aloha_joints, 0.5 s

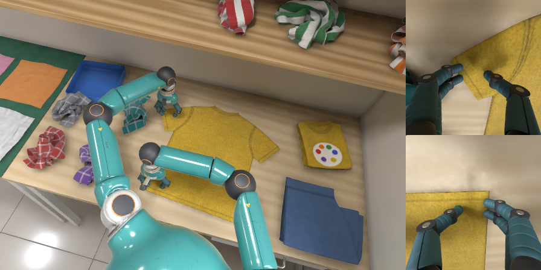R joints 136 -6 -75 73 98 -87 4, 280 267 805, -3 0 -100, -24 97 1, 37, tips 0 -28 145, 12 26 146, -12 26 146. L joints 111 84 -79 77 -80 87 -59, 586 422 807, -1 0 -100, 22 -98 0, 37, tips 0 27 145, 12 -26 147, -12 -26 147. Torso joints 311. Base. Camera -13 -64 1842, 48 24 -84, 53 -85 6
[1.942, 1.467, -1.380, 1.348, -1.401, 1.512, -1.024, 0.29, 0.000, 0.027, 0.145, 0.012, -0.026, 0.147, -0.012, -0.026, 0.147, 2.366, -0.099, -1.317, 1.275, 1.708, -1.526, 0.063, 0.29, 0.000, -0.028, 0.145, 0.012, 0.026, 0.146, -0.012, 0.026, 0.146, 0.311, 0.000, 0.000, 0.000]

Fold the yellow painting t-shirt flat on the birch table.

[1.935, 1.466, -1.381, 1.349, -1.402, 1.504, -1.023, 0.29, 0.000, 0.027, 0.145, 0.012, -0.027, 0.147, -0.012, -0.027, 0.147, 2.359, -0.100, -1.322, 1.277, 1.702, -1.521, 0.064, 0.29, 0.000, -0.028, 0.145, 0.012, 0.026, 0.146, -0.012, 0.026, 0.146, 0.311, 0.000, 0.000, 0.000]
